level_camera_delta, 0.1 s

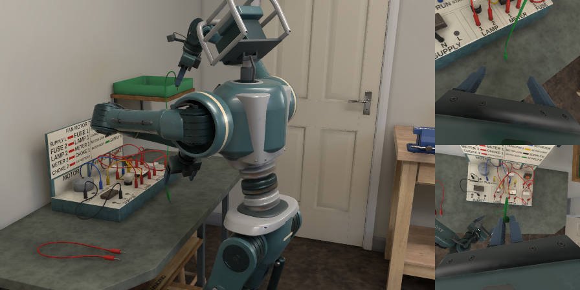R -139 228 1672, -39 89 24, 7 -23 97, 11. L -136 576 1589, -27 80 53, 89 0 45, 90. Base. Camera 701, 0 27 96, 100 -1 0

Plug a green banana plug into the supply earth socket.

R500500500500500500489 L500500500 B500500500
